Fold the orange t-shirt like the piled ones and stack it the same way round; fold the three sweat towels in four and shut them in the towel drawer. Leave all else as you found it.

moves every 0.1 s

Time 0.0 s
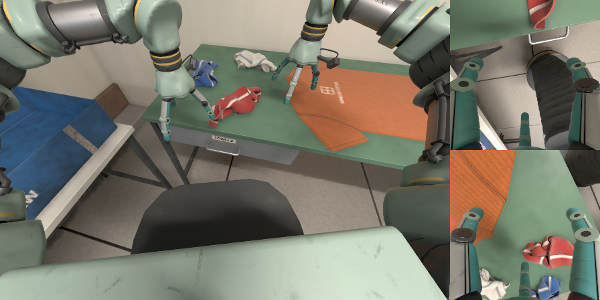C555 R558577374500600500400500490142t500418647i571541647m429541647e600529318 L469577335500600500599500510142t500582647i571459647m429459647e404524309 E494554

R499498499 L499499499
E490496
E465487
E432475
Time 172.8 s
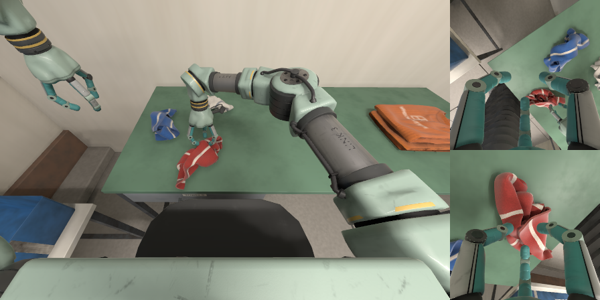C552 R478617355500599486500486401046t500469647i527516647m473516646e537547326 L395569350499599510502490599055t500535647i531482647m469482647e370525280 E500552

R502511497499500501500
R502513497
R502513497
R502510497
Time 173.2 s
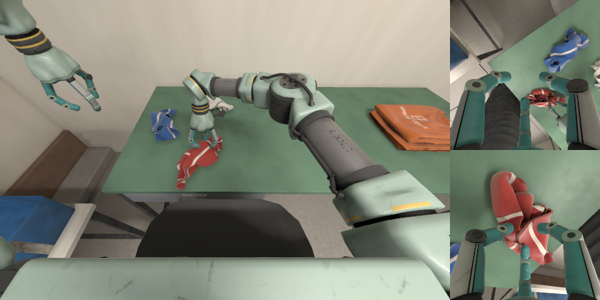C552 R478622354500599485500485401046t500469647i527516647m473516646e538550326 L395569350499599510502490599055t500535647i531482647m469482647e370525280 E500552

R501506497
hold
hold
Rt500505500i497498500m503498500
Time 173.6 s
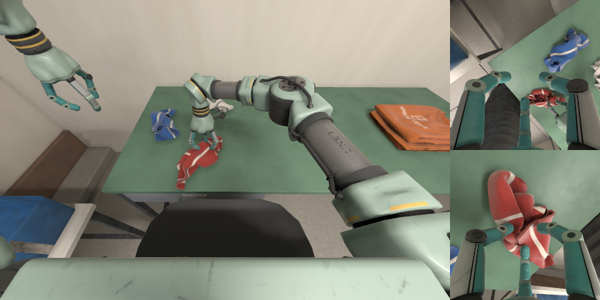C552 R478624354500599485500485401046t500469647i527516647m473516646e538552326 L395569350499599510502490599055t500535647i531482647m469482647e370525280 E500552

Ri496497500m504498500
Rt500506500m504498500
R501499498t500505500i496498500m504498500
Rt500505500i496498500m504498500
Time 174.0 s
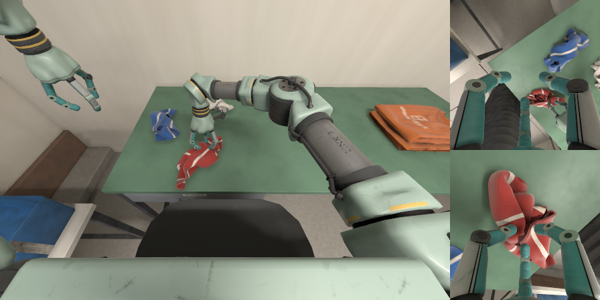C552 R478624354500599485500485401035t500476647i523513647m478513646e538552326 L395569350499599510502490599055t500535647i531482647m469482647e370525280 E500552

Rt500505500i496498500m504497500
R502499498t500505500i496498500m504497500
Rt500505500i496498500m504497500
Rt500506500i496497500m504498500
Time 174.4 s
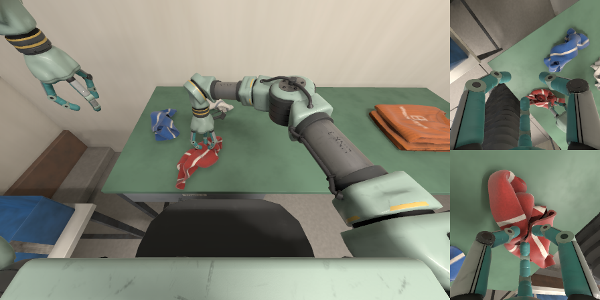C552 R478624354500599485500485401024t500482647i518511647m482510647e538552326 L395569350499599510502490599055t500535647i531482647m469482647e370525280 E500552

R501499498t500506500i496497500m504498500
Rt500506500i495497500m505497500
Rt500506500i495497500m505497500
Rt500507499i494497499m505497499
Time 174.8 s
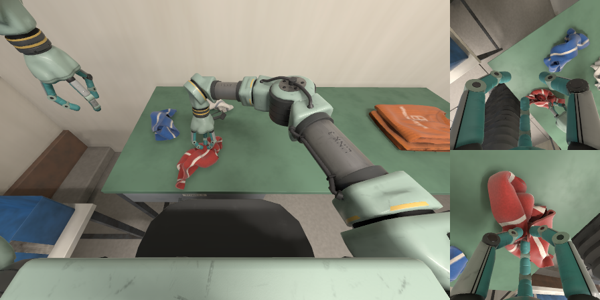C552 R478624354500599485500485401015t500488648i515509648m486509648e538552326 L395569350499599510502490599055t500535647i531482647m469482647e370525280 E500552

Rt500508499i493496499m506496499
Rt500503499i493496499m506495499
Rt500503498i497498498m507495498
R501499498t500518491i481489488m518488489
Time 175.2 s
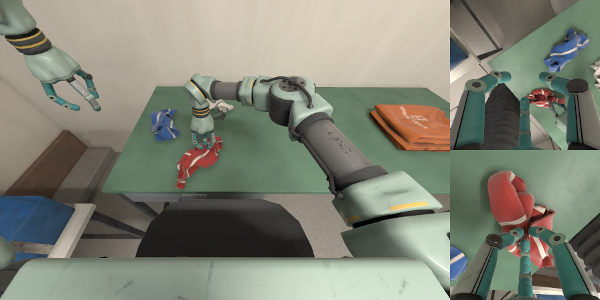C552 R478624354500599485500485401011t500489649i513508649m488508649e538552326 L395569350499599510502490599055t500535647i531482647m469482647e370525280 E500552

Rt500530482i468481475m531482475
Rt500537473i461477462m539477461
hold
Rt500534474i464477464
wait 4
R502494498502500500500
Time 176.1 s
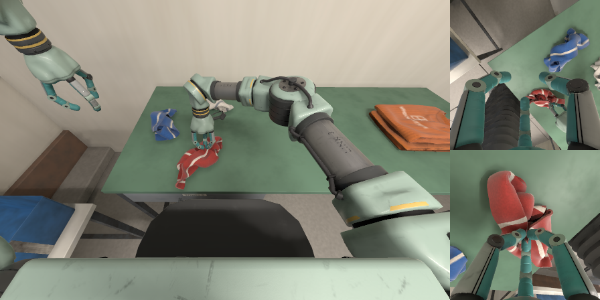C552 R478624354500599485500485401004t500493647i508507646m491508647e538552326 L395569350499599510502490599055t500535647i531482647m469482647e370525280 E500552

R502489497503500500500
R502482496504500500500
R503478496504500500500
R503475496504500500500
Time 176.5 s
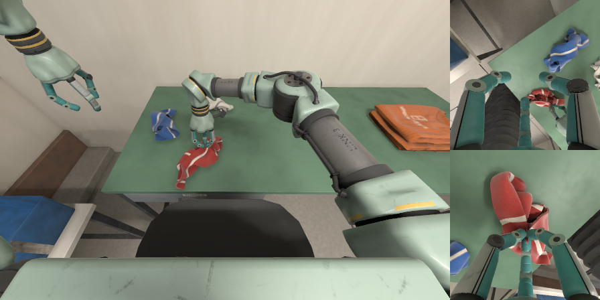C552 R478620353500599489501489401004t500493647i508507646m491508647e540548326 L395569350499599510502490599055t500535647i531482647m469482647e370525280 E500552

R503474496504500500500
R503471496504500500500
R503470496504500500500
R504468496505500500500
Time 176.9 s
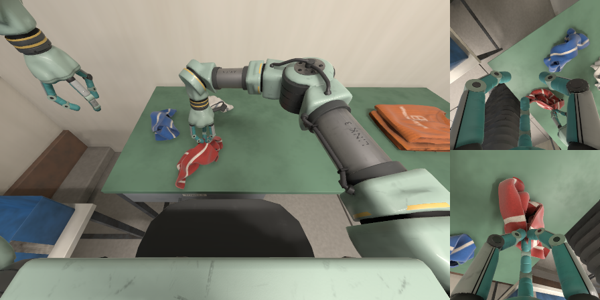C552 R479611352500600494501494400004t500493647i508507646m491508647e543542326 L395569350499599510502490599055t500535647i531482647m469482647e370525280 E500552

R505467496506500500500
R507464496507500500500
R509462496508500500500
R510459496508500500500
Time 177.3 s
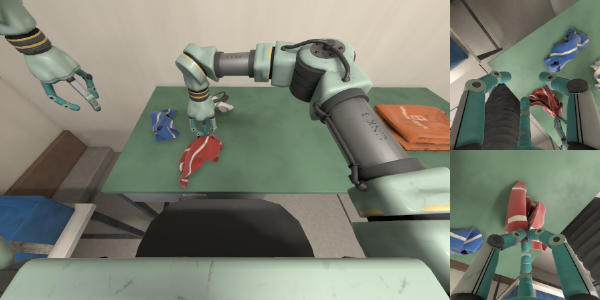C552 R481600352500600501501501400004t500493647i508507646m491508647e547534326 L395569350499599510502490599055t500535647i531482647m469482647e370525280 E500552

R511457496508500500500
R513455496507500500500
R514454497507500500500
R515454497508500500500
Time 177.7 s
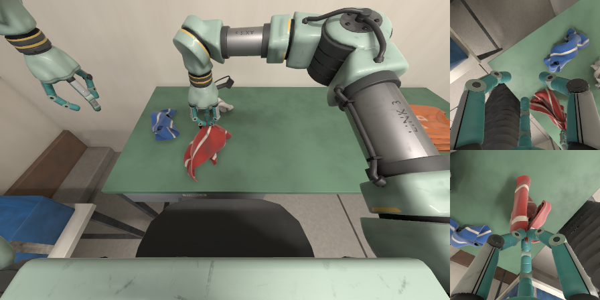C552 R484586351500599510501510401003t500493647i508507646m491508647e552523323 L395569350499599510502490599055t500535647i531482647m469482647e370525280 E500552

R516454497508501500500
R516454496508500500500e514474490
R516454497508500500500
R516456497508500500500i465477465m536477463
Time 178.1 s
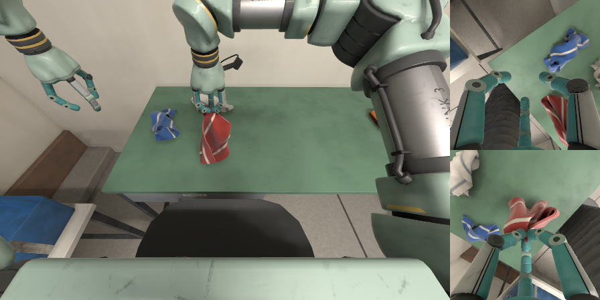C552 R489572351500598519501519402003t500493647i508507645m491508647e557514320 L395569350499599510502490599055t500535647i531482647m469482647e370525280 E500552

R517458498508500500500
R517459497508500500500
R518459498508500500500
R519458498508500500500
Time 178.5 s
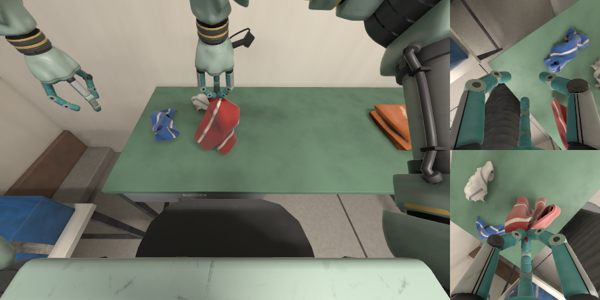C552 R494558351500596528501528404003t500493647i508507645m491507647e562505315 L395569350499599510502490599055t500535647i531482647m469482647e370525280 E500552

R521458499507500500500
R522457498507500500500
R523457499508500500500
R524457499508501500500
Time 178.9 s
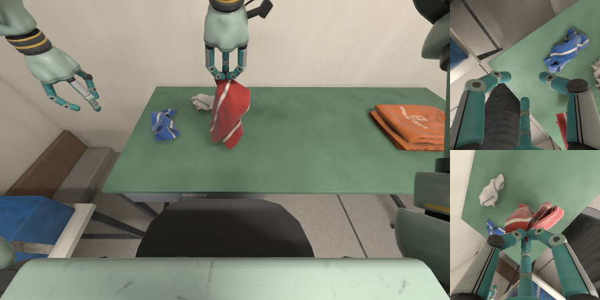C552 R501545351499593536501536407003t500493647i508507645m491507647e568497309 L395569350499599510502490599055t500535647i531482647m469482647e370525280 E500552

R525458499508501500500
R525459499508500500500
R524460499508500500500
R523463499508500499500
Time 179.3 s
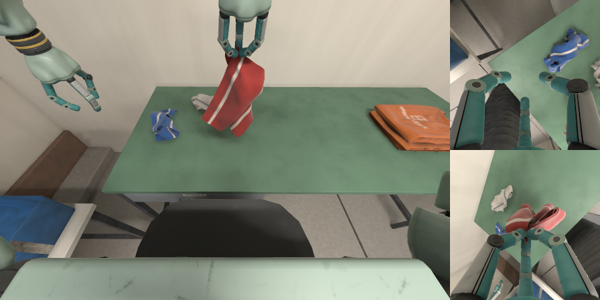C552 R508531352499590544500544410003t500493647i508507645m491507647e574491303 L395569350499599510502490599055t500535647i531482647m469482647e370525280 E500552

R522465499508500500500
R520469499508500500500
R518472499508500500500
R515476499508500500500
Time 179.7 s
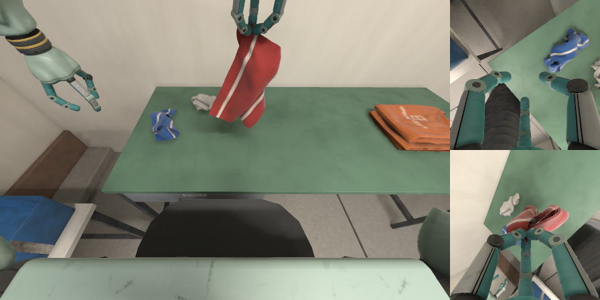C552 R515521352500586552501552414003t500493647i508507645m491507647e579487297 L395569350499599510502490599055t500535647i531482647m469482647e370525280 E500552

R513480499507500500500
R508487499505500500500
R505493498
hold
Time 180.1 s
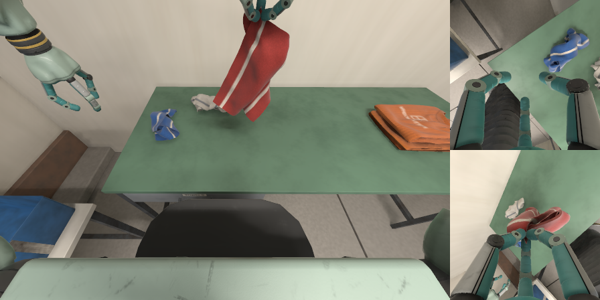C552 R518516352500582557501557418003t500493648i508506645m491507646e582485294 L395569350499599510502490599055t500535647i531482647m469482647e370525280 E500552

hold
hold
hold
hold
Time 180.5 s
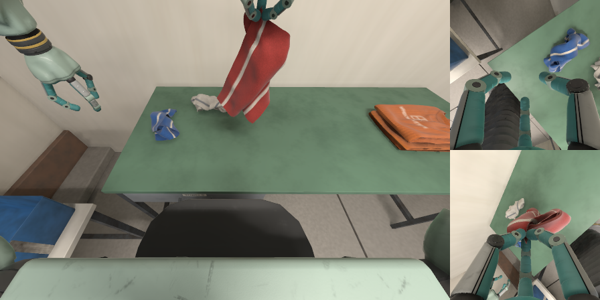C552 R518516352500582557501557418003t500493648i508506645m491507646e582485294 L395569350499599510502490599055t500535647i531482647m469482647e370525280 E500552

R502499499
hold
R502499499
hold
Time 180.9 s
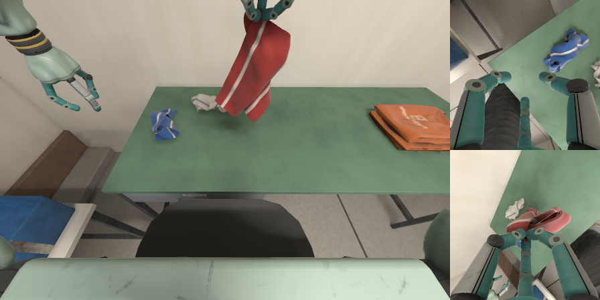C552 R518516352500582557501557418003t500493648i508506645m491507646e582485294 L395569350499599510502490599055t500535647i531482647m469482647e370525280 E500552

hold
hold
hold
hold
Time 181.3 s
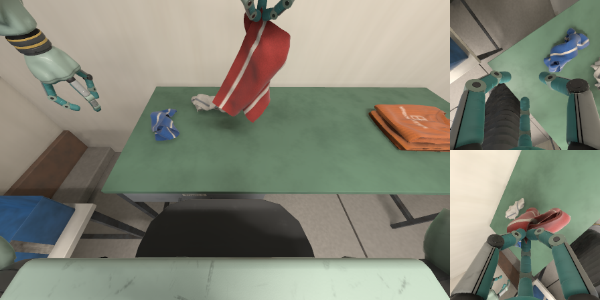C552 R518516352500582557501557418003t500493648i508506645m491507646e582485294 L395569350499599510502490599055t500535647i531482647m469482647e370525280 E500552

hold
hold
hold
hold
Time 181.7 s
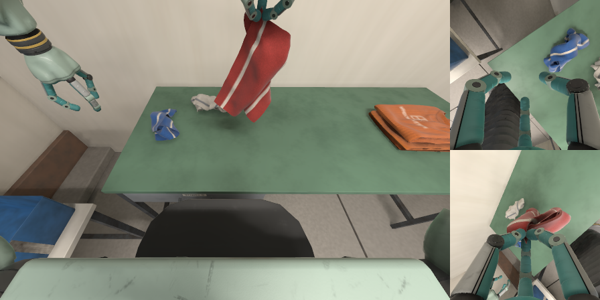C552 R518516352500582557501557418003t500493648i508506645m491507646e582485294 L395569350499599510502490599055t500535647i531482647m469482647e370525280 E500552

hold
hold
hold
hold
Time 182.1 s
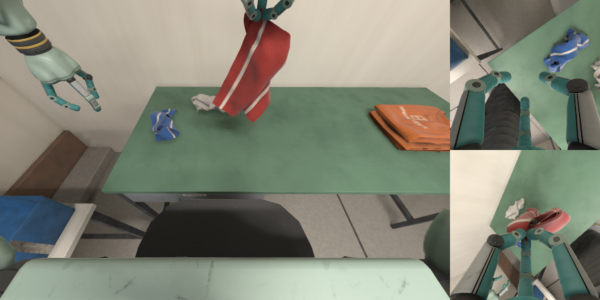C552 R518516352500582557501557418003t500493648i508506645m491507646e582485294 L395569350499599510502490599055t500535647i531482647m469482647e370525280 E500552

hold
hold
hold
hold
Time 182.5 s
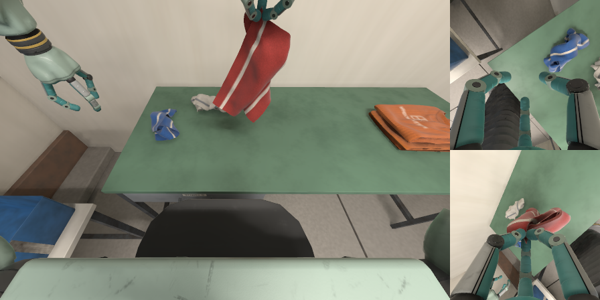C552 R518516352500582557501557418003t500493648i508506645m491507646e582485294 L395569350499599510502490599055t500535647i531482647m469482647e370525280 E500552

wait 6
L507498499500500496500t500503500i502499500m498499500
L513497499499500491500
L519497499499500488500t500502500
L523497499499500487500
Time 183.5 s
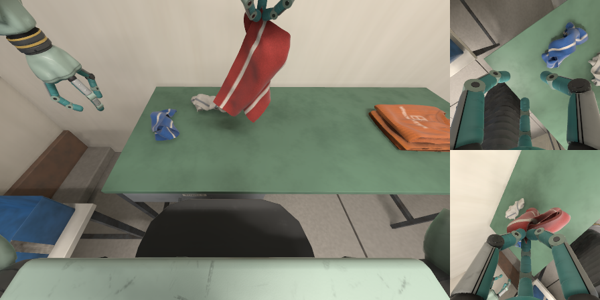C552 R518516352500582557501557418003t500493648i508506645m491507646e582485294 L398569350506599509502491600059t500538647i532482647m468481647e370526280 E500552

L527496500499501486500
L530496500499501486500
L532496500499501486500
L534496500499500486500
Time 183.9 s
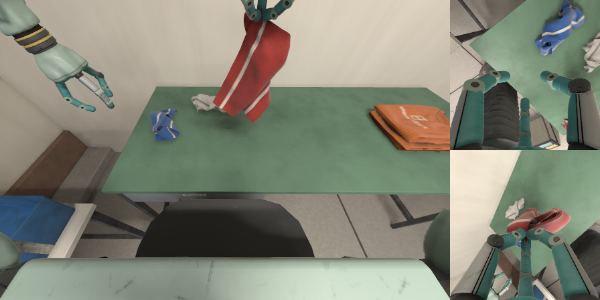C552 R518516352500582557501557418003t500493648i508506645m491507646e582485294 L407568350521597508501492600060t500538647i532481647m467481647e370528282 E500552

L536496500499500486500
L537496500499500486500
L539496500498500486500
L540496500499500486500
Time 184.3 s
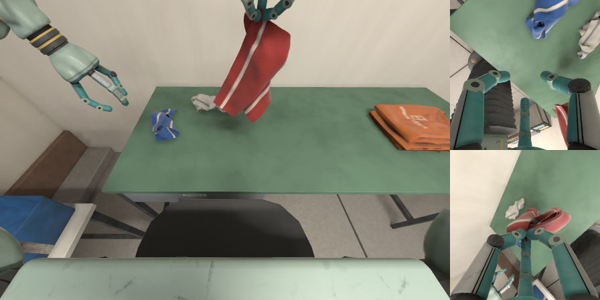C552 R518516352500582557501557418003t500493648i508506645m491507646e582485294 L419567351536593506500493600060t500538647i532481647m467481647e371531285 E500552

L541496500499501486500
L541496499499501486500
L541496499499500486500
L541496499499500486500
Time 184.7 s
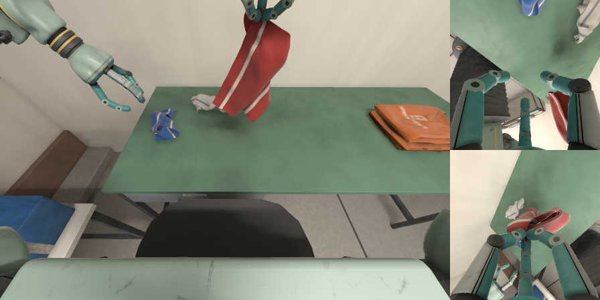C552 R518516352500582557501557418003t500493648i508506645m491507646e582485294 L433566351550586505500494600060t500538647i532481647m467481647e372535288 E500552

L540496500499500486500
L539496500499500486500
L538497500498500486500
L537497500498501486500
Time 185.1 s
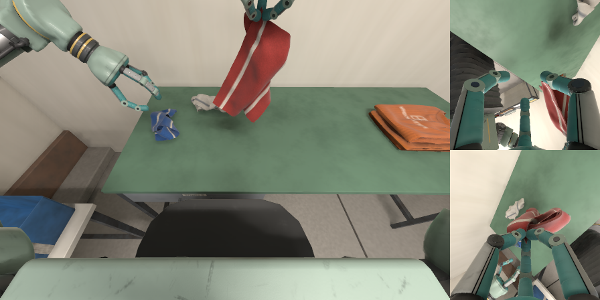C552 R518516352500582557501557418003t500493648i508506645m491507646e582485294 L446565352563578504499496600060t500538647i532481647m467481647e374539291 E500552

L536497500499501486500
L534497500499500486500
L531497499499500486500e505515508
L529497499499500486500e504515506
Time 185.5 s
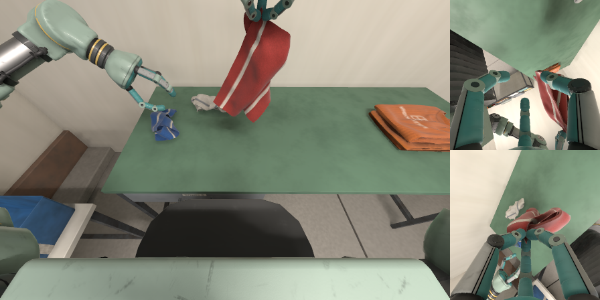C552 R518516352500582557501557418003t500493648i508506645m491507646e582485294 L457564352574567502499498600060t500538647i532481647m467481647e376544294 E500552

L526498499499500486500e504515506
L524498500499500486500
L520498500499500486500
L516499500499500486500
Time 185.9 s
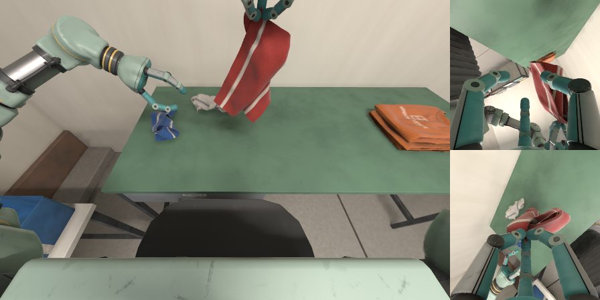C552 R518516352500582557501557418003t500493648i508506645m491507646e582485294 L465564352584555501499499600060t500538647i532481647m467481647e377549296 E500552

L511499499499500490500
hold
hold
hold
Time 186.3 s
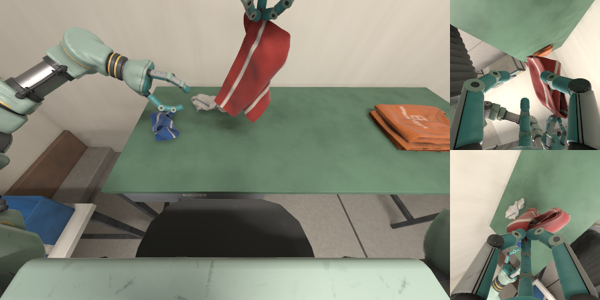C552 R518516352500582557501557418003t500493648i508506645m491507646e582485294 L468563352588547501499500600060t500538647i532481647m467481647e377552296 E500552

hold
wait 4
L505500503499504499500t500496500i496502500m504502500
L509502508498508497500t500495499i493504498m506504498
L514504514497510496500t500484496i480512493m520511493
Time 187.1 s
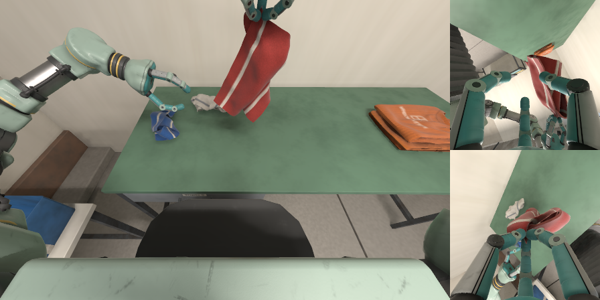C552 R518516352500582557501557418003t500493648i508507645m491507646e582485294 L469564353589546497503501600053t500535646i529483647m470483646e379553298 E500552

L516506518497511496500t500497499i495503499m504502499
L518506520496511496500t500502501i505497502m496498502
L520507520496511496500t500506502
L521507519496511496500
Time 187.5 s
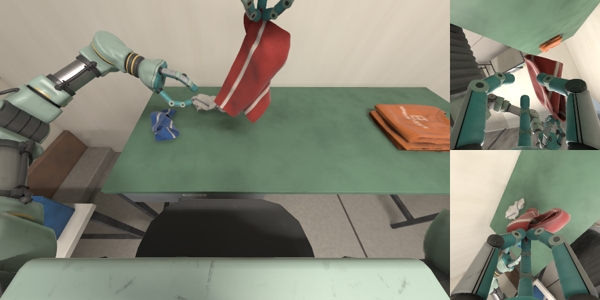C552 R518516352500582557501557418003t500493648i508507645m491507646e582485294 L474566359590541484515505599046t500532646i526485646m474485646e389555307 E500552

L522507517497511497500
L522507513497511497500
L522506509497511497500
L522507504497508497500
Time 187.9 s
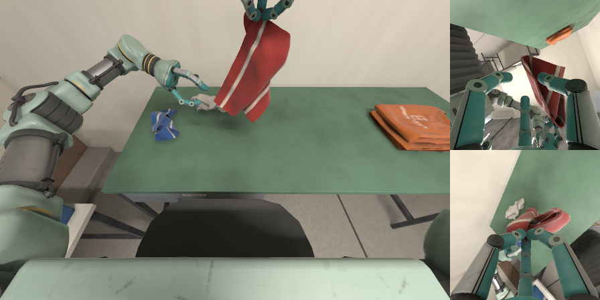C552 R518516352500582557501557418003t500493648i508507645m491507646e582485294 L480569364588537471528508596049t500533646i528484647m472484646e402555316 E500552

L522506499
L523507495
L523507492
L523507490
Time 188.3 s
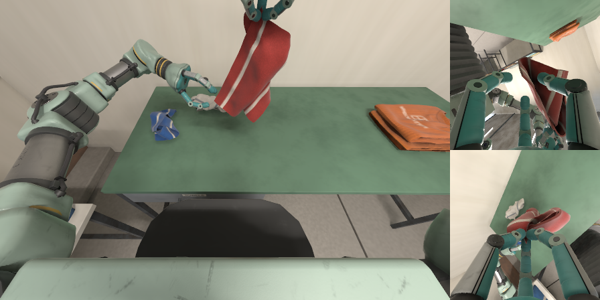C552 R518516352500582557501557418003t500493648i508507645m491507646e582485294 L487571364588535467532509594049t500533646i528484647m472484646e408557319 E500552

L522506490
L518505492
L513503494
L507502495
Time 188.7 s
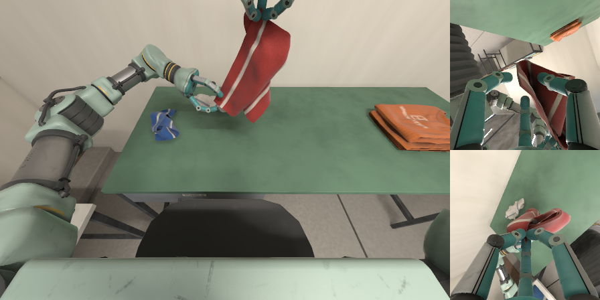C552 R518516352500582557501557418003t500493648i508507645m491507646e582485294 L493574362588535467532509594049t500533646i528484647m472484646e409559319 E500552

hold
hold
Lt500497500i496502500m503502500
Lt500496500m504502500
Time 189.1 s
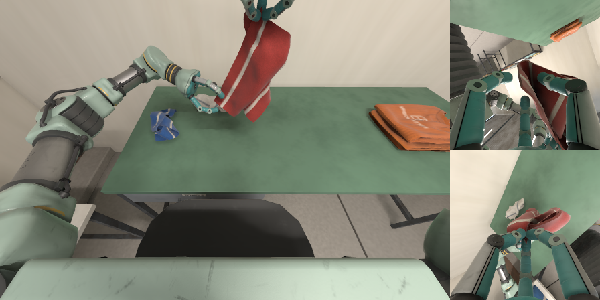C552 R518516352500582557501557418003t500493648i508507645m491507646e582485294 L494574361588535467532509594048t500532646i528484647m472484646e409560319 E500552

Lt500496500i495503500m504502500
Lt500496500i495503500m504502500
Lt500496500i495503500m504502500
Lt500496500i495503500m504502500
